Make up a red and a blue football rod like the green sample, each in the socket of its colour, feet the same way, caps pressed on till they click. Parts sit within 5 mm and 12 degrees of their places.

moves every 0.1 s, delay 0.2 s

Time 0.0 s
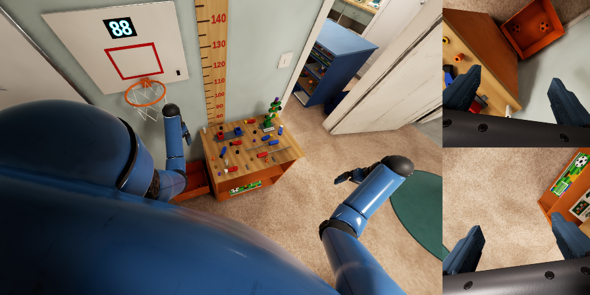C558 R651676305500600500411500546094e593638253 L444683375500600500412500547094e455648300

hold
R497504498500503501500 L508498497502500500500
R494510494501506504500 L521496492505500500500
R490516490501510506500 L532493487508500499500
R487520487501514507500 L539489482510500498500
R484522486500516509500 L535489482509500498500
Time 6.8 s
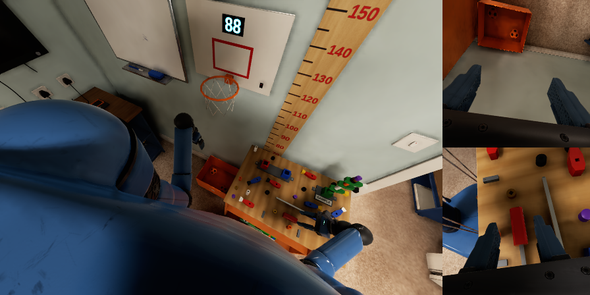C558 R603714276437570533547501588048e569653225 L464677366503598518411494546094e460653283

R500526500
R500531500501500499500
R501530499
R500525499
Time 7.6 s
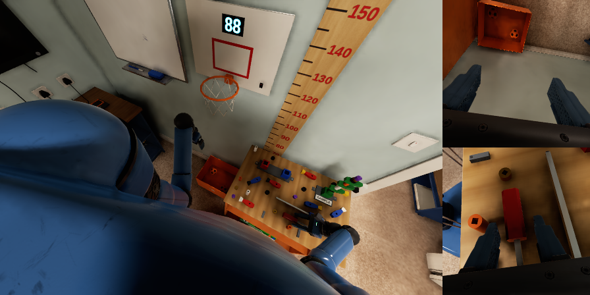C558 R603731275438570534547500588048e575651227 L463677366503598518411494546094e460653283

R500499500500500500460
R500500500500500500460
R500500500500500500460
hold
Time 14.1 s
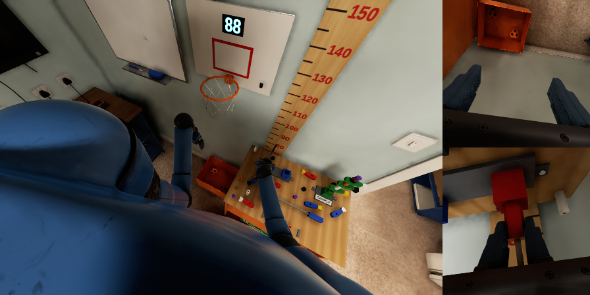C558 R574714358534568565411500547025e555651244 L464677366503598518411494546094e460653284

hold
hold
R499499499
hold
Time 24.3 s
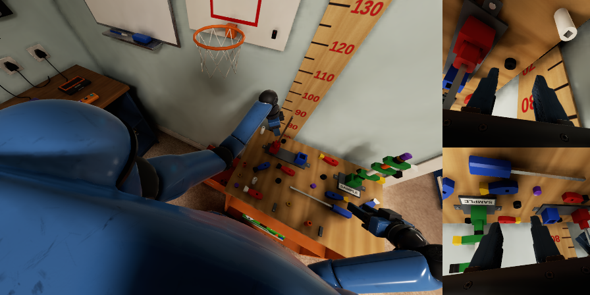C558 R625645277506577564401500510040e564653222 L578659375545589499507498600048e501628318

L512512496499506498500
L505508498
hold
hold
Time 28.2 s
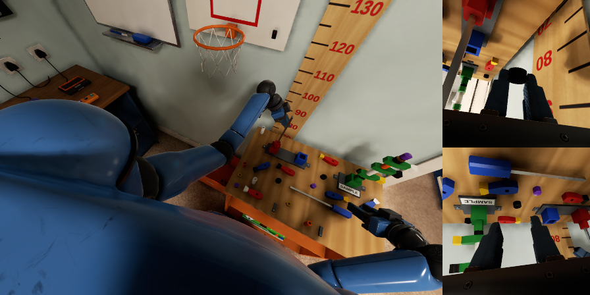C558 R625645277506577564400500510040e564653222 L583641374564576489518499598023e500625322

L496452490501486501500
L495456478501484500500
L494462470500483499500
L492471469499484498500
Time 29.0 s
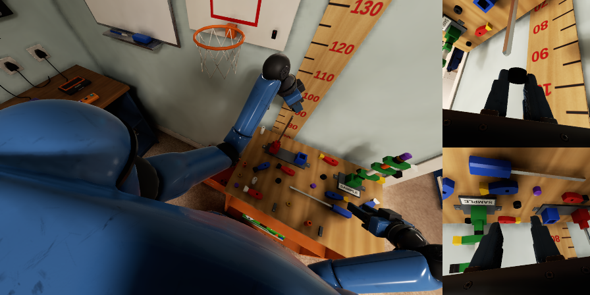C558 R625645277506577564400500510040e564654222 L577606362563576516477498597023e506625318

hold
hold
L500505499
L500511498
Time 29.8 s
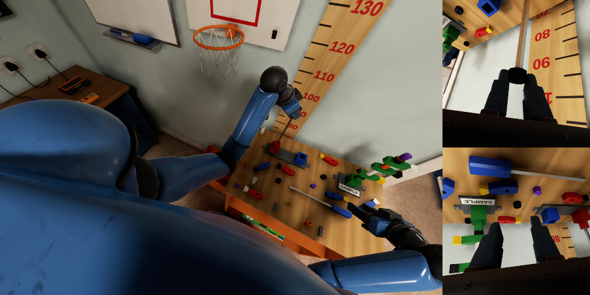C558 R625645277506577564400500510040e564653222 L575611358563575519472500596023e503630312

hold
hold
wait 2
L499499500
hold
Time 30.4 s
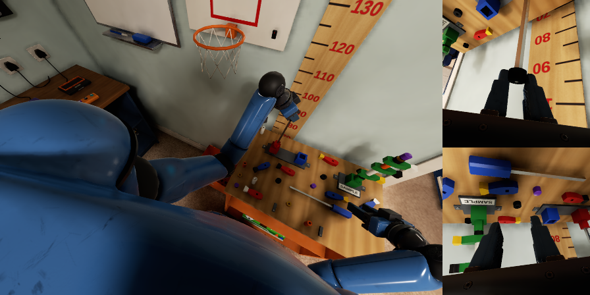C558 R625645277506577564400500510040e564653222 L575614358563575519472500596023e502632311

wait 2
L500514500
L500530500
L500541500
L500544500
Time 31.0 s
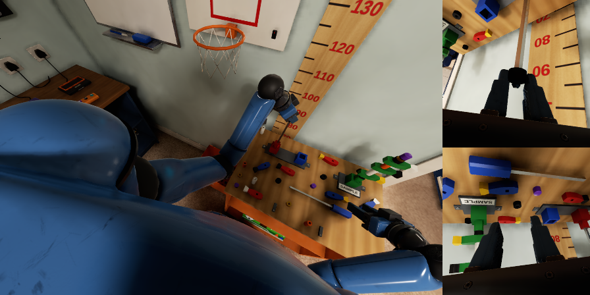C558 R625645277506577564400500510040e564653222 L575618358563575519472500596023e501633310

L500546500
L500546500
L499545500
L499542500
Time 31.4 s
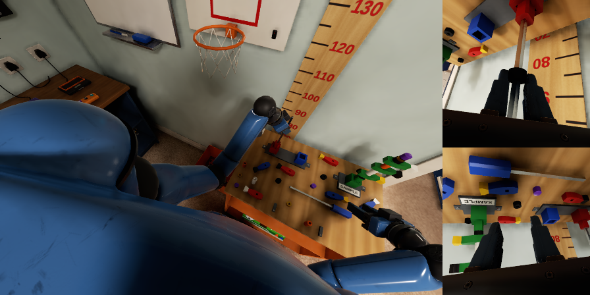C558 R625645277506577564400500510040e564653222 L575638358563575519472500596023e494640303

L500535500
L500526500500500500517
L500516499
L500507500
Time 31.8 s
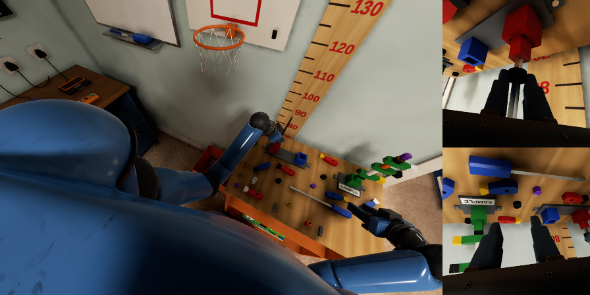C558 R625645277506577564400500510040e564653222 L575655358563575519472500596023e488645297

L499503500
hold
hold
hold
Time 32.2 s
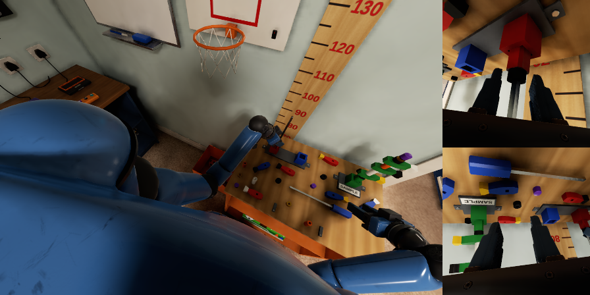C558 R625645277506577564400500510040e564653222 L575658358563575519472500596040e486646295

hold
hold
hold
R502500502498505501510 L489496496
R505500505496510502500 L476492494500499500500
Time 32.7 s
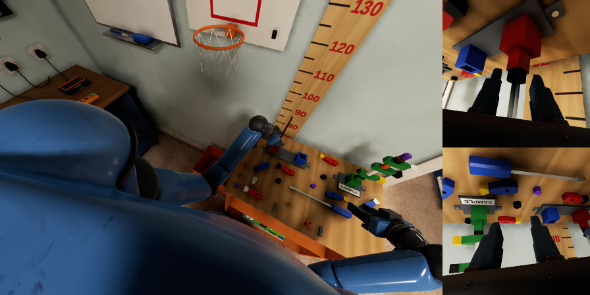C558 R625645277506577564400500510040e564653222 L575658358563575519472500596040e486646295

R507500507494513502500 L464492501500498500500
R508499508494516502500 L457492509499497500500
R509498510495517502500 L454494516499495500500
R509498510496518502500 L453496519499494501500
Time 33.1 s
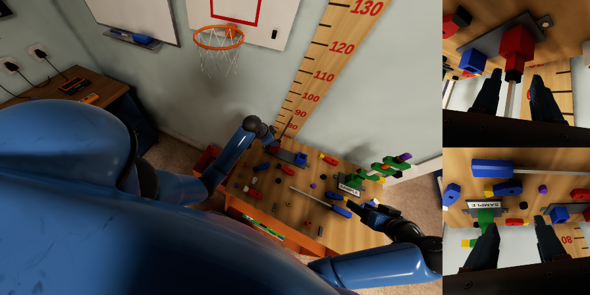C558 R627646279512580558403499523050e566653223 L566656357563575520470500595040e481648293

R509497510496518502500 L452496518499495501500
R509496511497518501500 L451495517499495500500
R508495512498519501500 L451495514499494500500
R508496512499519501500 L450496511499494501500
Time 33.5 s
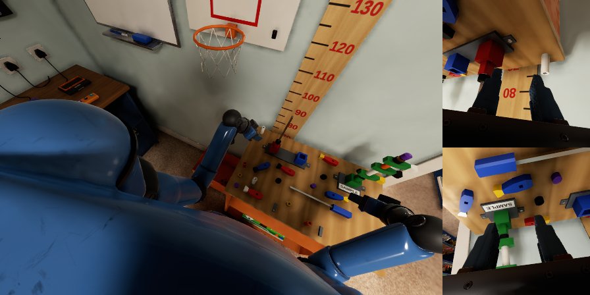C558 R631645284524585547412498548050e569653227 L545653365561576523463501593040e474650292

R508495513500518500500 L450495509500494501500
R507495514501518500500 L449495506500494500500
R507495514501519500500 L449495503500494500500
R507495515502519500500 L449495500500494501500
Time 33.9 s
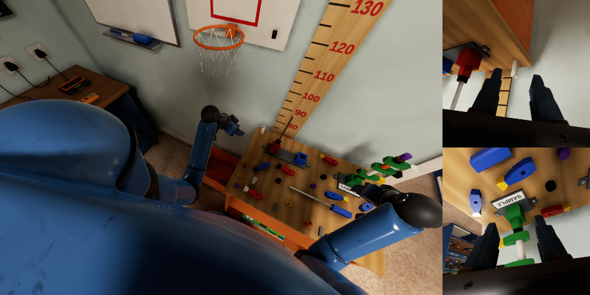C558 R635643289535586537430498571050e572651233 L523651370559576528455502589040e467651290

R507496517502518500500 L449495496500494501500
R506497518502518500500 L450494494500494501500
R506497520503518499500 L451494491500494501500
R506497522503518499500 L451494488500493501500
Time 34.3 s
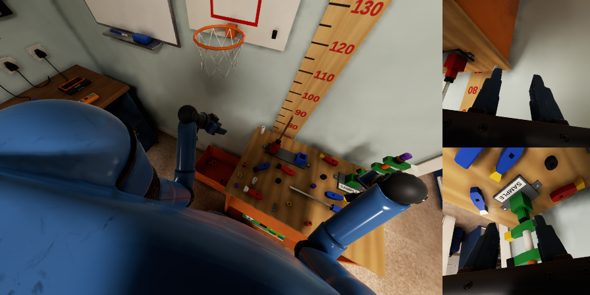C558 R638641296545585528453496588050e575649240 L500649370556576533447502585040e461652286

R506499524503518499500 L455495485500494501500
R506501526503519499500 L461495484501495501500
R506503529502519500500 L470496486501496501500
R506506531502518500500 L479497490500497501500
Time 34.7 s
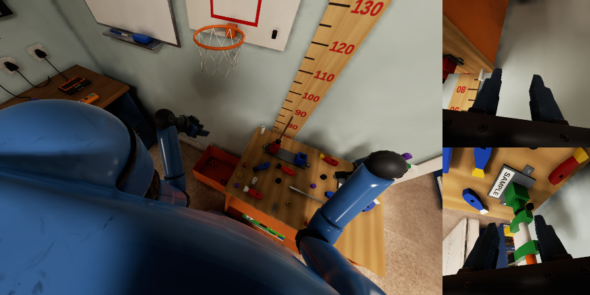C558 R640640306552584517479493598050e576646249 L479646364552576539439501579040e458653281

R507511534501518501500 L489499495
R508516536500518502500
R509522536499518502500 L500500500
R508526533498518503500
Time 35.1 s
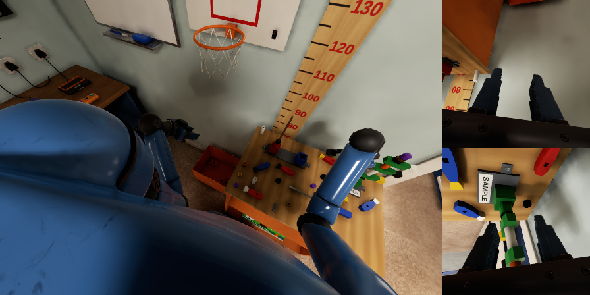C558 R643643320555584503508491599050e579640261 L469645360549577542436500577040e457653279

R505527530497517502500
R503527526496517501500
R500526520496516500500
R498525514497515499500
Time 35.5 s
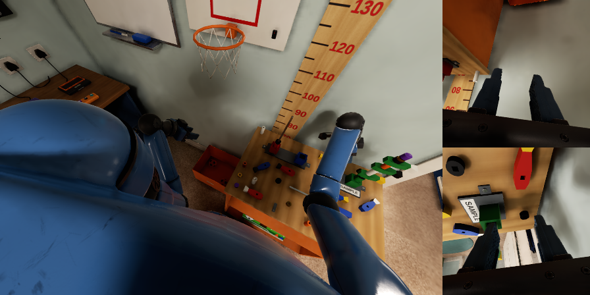C558 R646654335551585485536495593050e583629275 L469645360549577541436500577040e457653278

R497523507498511499500
R496519503498506500500
R497511500499502500500
R499503500
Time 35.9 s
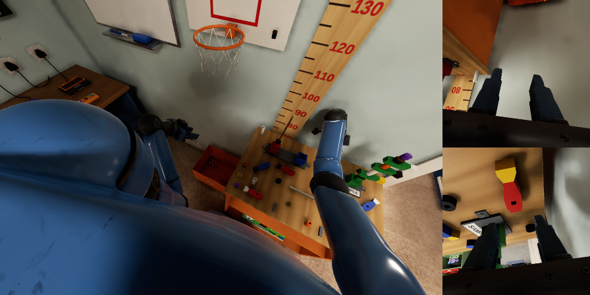C558 R646665341547583470555499583050e586616286 L469645360549577541436500577040e457653278

hold
hold
R505513498501499500500
R508526496
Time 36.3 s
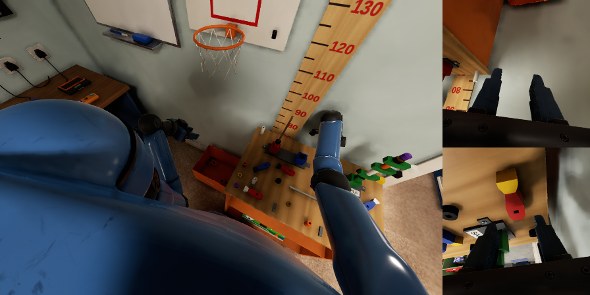C558 R645668341546583468557500582050e586614287 L469645360549577541436500577040e457653279

R506527496500499500500
R503519498500499500500
R500510499
hold
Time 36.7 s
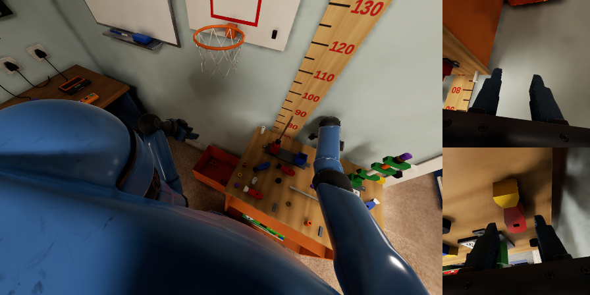C558 R647676340547583469556500583050e587614287 L469645360549577541436500577040e457653279

R500500500
R500500500500500500460
R500500500500500500460
R500500500500500500460
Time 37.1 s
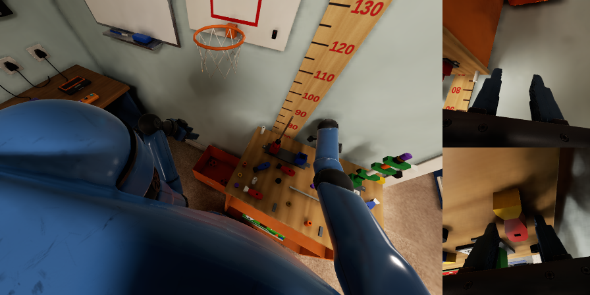C558 R648679340547583469556500583050e587614287 L469645360549577541436500577040e457653279

hold
R500499500500500500460
R500500500500500500467
hold
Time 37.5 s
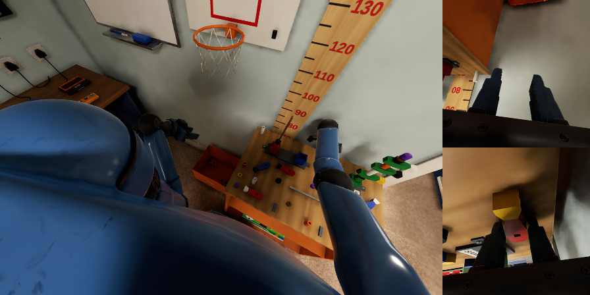C558 R648679340547583469556500583028e587613287 L469645360549577541436500577040e457653279

hold
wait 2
R500487499
R499475500500499501500
R494474503500494504500
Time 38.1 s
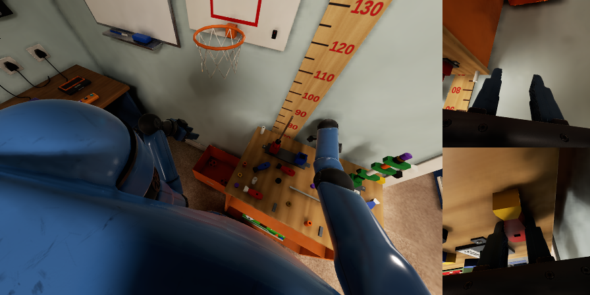C558 R648679340547583469556500583027e587613288 L469645360549577541436500577040e457653279

R487479506499489507500
R483486507499487508500
R482490507499486508500
R480491507499485509500
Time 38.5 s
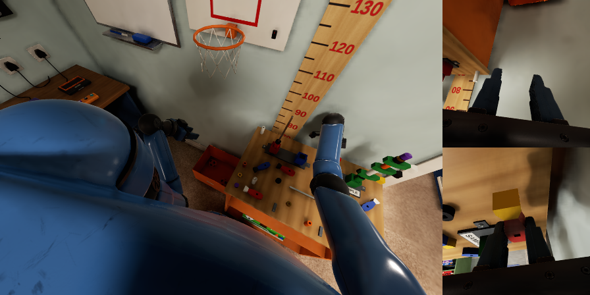C558 R645669342544585473548503588027e585618285 L469645360549577541436500577040e457653279

R480489508500484509500
R479487508500484508500
R478486508500484507500
R479486508500485506500
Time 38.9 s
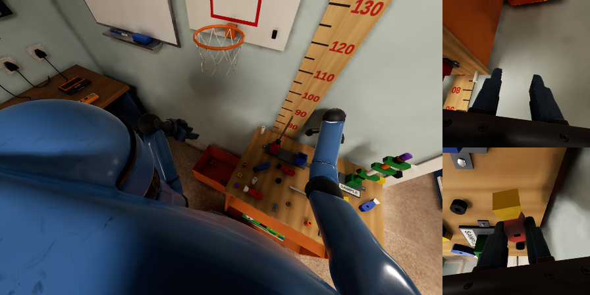C558 R636665345538591482525509596027e583622282 L469645360549577541436500577040e457653278

R481487508500487505500
R485488506500490504500
R489491504500493503500
R494496501500496501500
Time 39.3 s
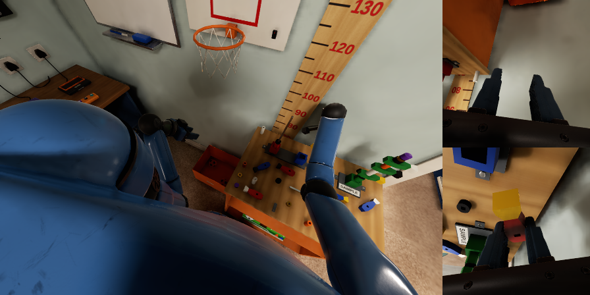C558 R627659348533594490502510599027e580624282 L469645360549577541436500577040e457653279

hold
R500500500
hold
hold
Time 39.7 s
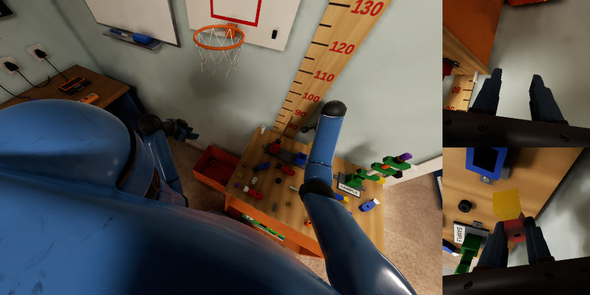C558 R624657349531595492495510599027e579624282 L469645360549577541436500577040e457653279

B499496502
B497489507
B495480512
B493471516
B492464519
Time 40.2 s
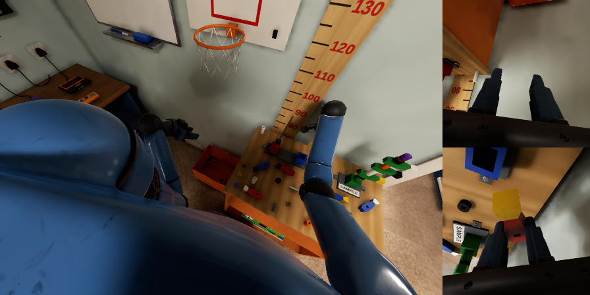C558 R624656349532595492495510599027e580624281 L469645359549577541436500577040e458653278

B491458523
B490452526
B490448529
B489445531
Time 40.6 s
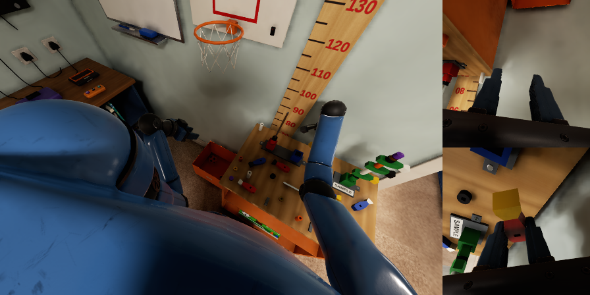C558 R624656349531595492495510599027e579624282 L469645360549577541436500577040e457653279

B488443532
B488442532
B489442532
B489443532
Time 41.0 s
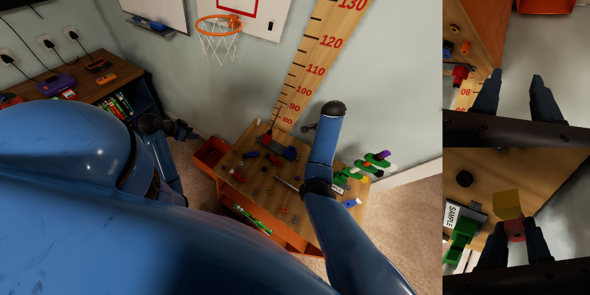C558 R624657349531595492495510599027e579624282 L469645360549577541436500577040e457653278

B489446531
B489450528
B490454525
B491460522
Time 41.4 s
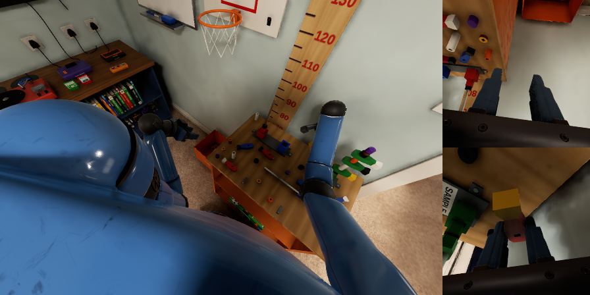C558 R624657349531595492495510599027e579624282 L469645360549577541436500577040e457653279

B493467519
B495475515
B496482510
B498490505
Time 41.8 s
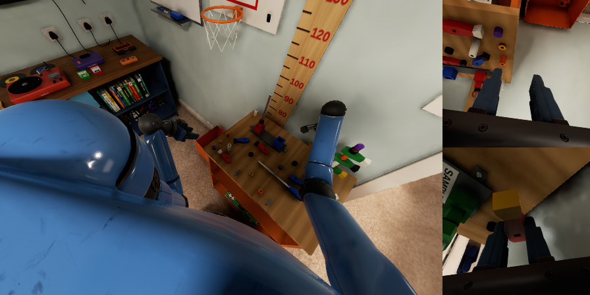C558 R624657350531595493495510599027e578624283 L469645360549577542436499577040e456653279

hold
hold
hold
hold
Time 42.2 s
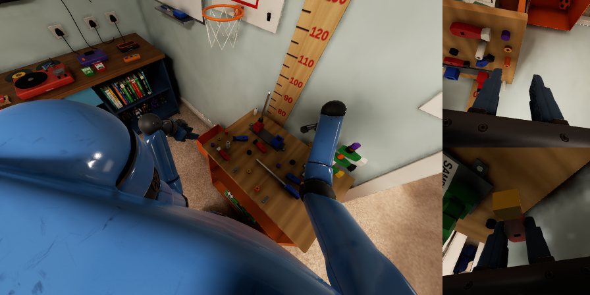C558 R624657350531595493495510599027e578624282 L469645360549577541436500577040e457653279

hold
hold
hold
hold
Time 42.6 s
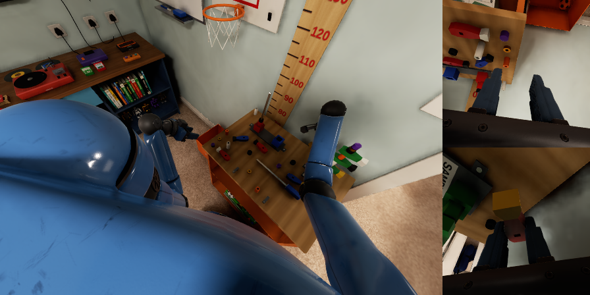C558 R624657349531595492495510599027e579624282 L469645360549577541436500577040e457653278

hold
R495494504501495501500
R489488508503490502500
R485483511505487502500
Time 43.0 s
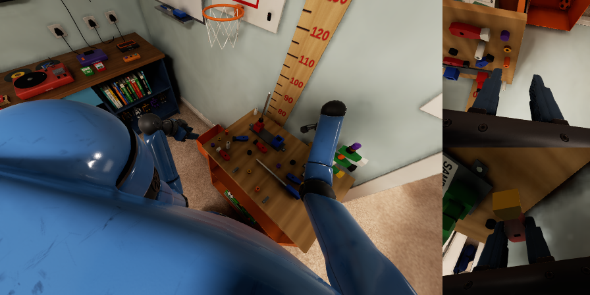C558 R624657349531595492495510599027e579624282 L469645360549577541436500577040e457653278

R482481513505484502500
R480480514504482502500
R480481514504482502500
R481481513504482502500
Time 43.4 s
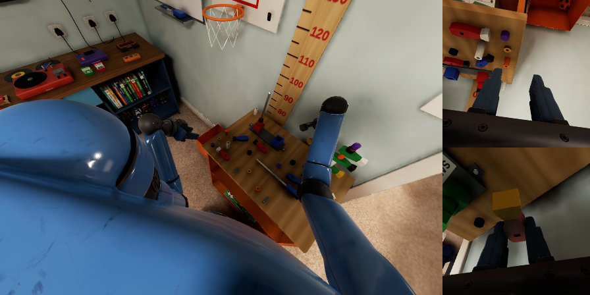C558 R618650354529596504475503597027e577625282 L469645360549577541436500577040e457653279

R482482512504482501500
R481482513504482501500
R481483513504481501500
R482483512504481500500
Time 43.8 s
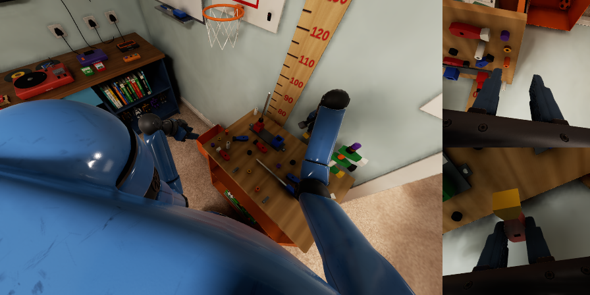C558 R609642360524596517449497586027e575624283 L469645360549577541436500577040e457653278

R482484512503482500500
R481484513503482500500
R481484513503482499500
R482485513503482499500
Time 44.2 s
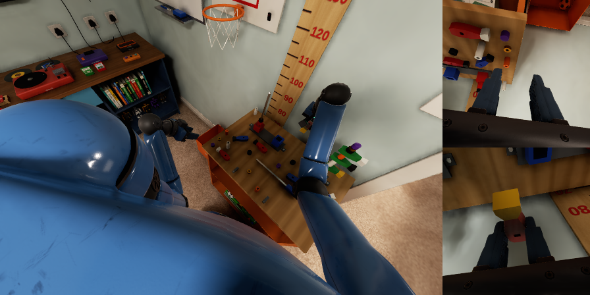C558 R601634365517594528427492568027e574623285 L469645360549577541436500577040e457653279

R482486513503481499500
R482486513503481500500
R482486513502482500500
R482486513502482499500
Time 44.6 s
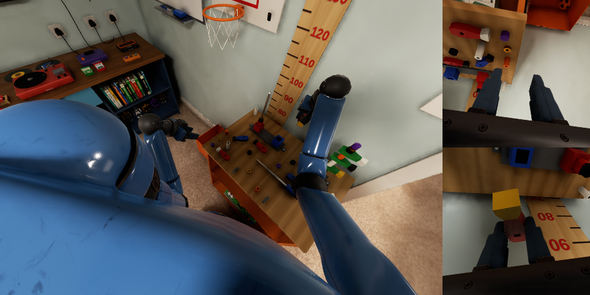C558 R593628371509593536411491544027e572620287 L469645360549577541436500577040e457653278

R482487514503482499500
R482487514503481499500
R482487514503481499500
R482488514503482499500
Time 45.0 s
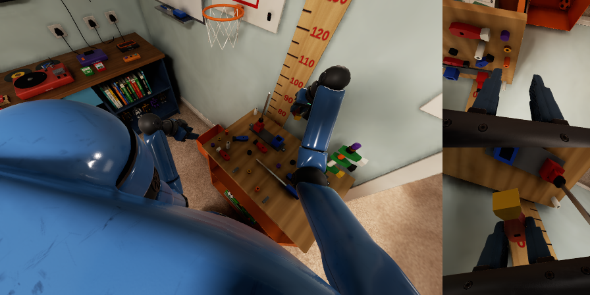C558 R585622377499591541402491517027e571616291 L469645360549577541436500577040e457653278

R481488514503482500500
R481487514503482500500
R481487513504482499500
R481487512504482499500
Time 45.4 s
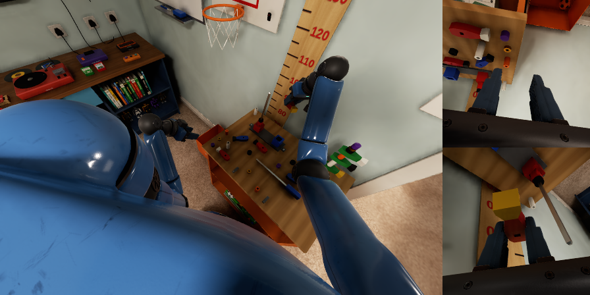C558 R576617384488590543401492488027e571610295 L469645360549577541436500577040e457653279

R481487512504482500500
R480487511505482500500
R480487510506482500500
R481489509505483500500
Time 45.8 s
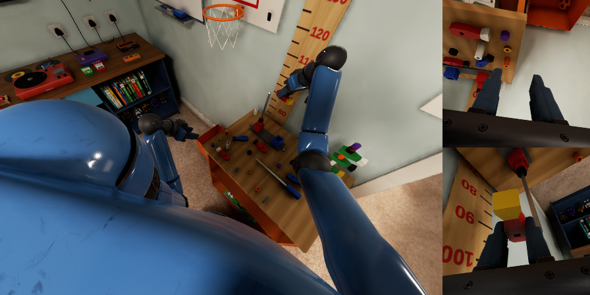C558 R568611389477587542408494461027e570604299 L469645360549577541436500577040e457653279

R483492508505485500500
R487498506504489500500
R492503503503493500500
R496502501
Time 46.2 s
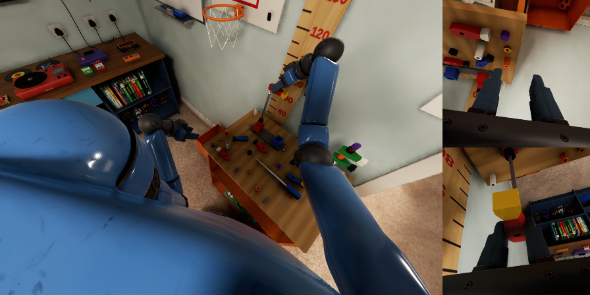C558 R559606394466584542421499438027e569599301 L469645360549577541436500577040e457653278

R499501500
R500500500500500500500
hold
hold
R501504499
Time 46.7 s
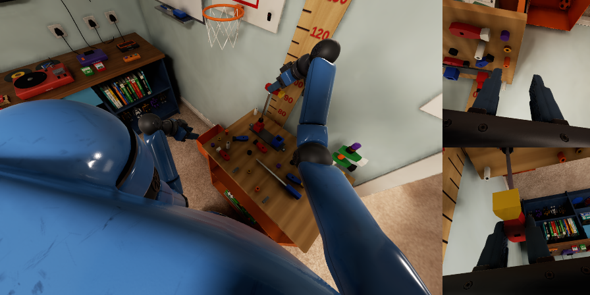C558 R557607395463583542425500433027e568599301 L469645360549577541436500577040e457653279

R501509499500499500500
R501513500
R500514500
R500509500
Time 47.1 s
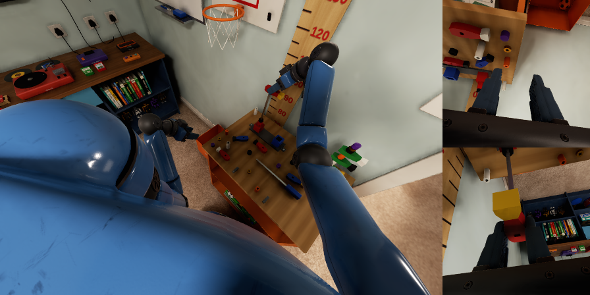C558 R557610394463583541426500433027e568600301 L469645360549577541436500577040e457653279

R500503500
hold
hold
hold
hold
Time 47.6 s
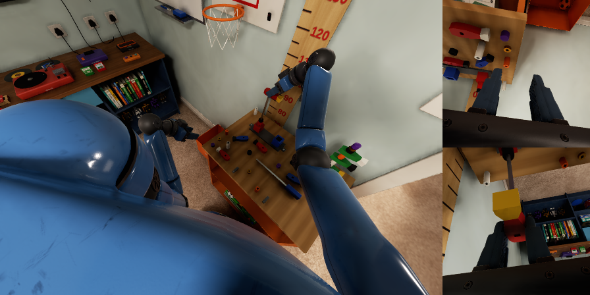C558 R557614395463583542426500433027e568602300 L469645360549577541436500577040e457653279

R500513499
R500528499
R500538500
R500541500
R500543500
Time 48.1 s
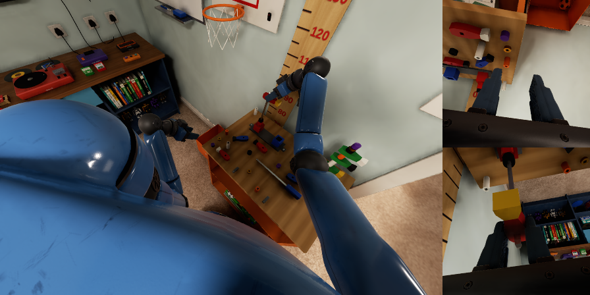C558 R557622394463583541426500433027e568605299 L469645360549577541436500577040e457653279

R500542500
R500541500
R500539499
R500532499
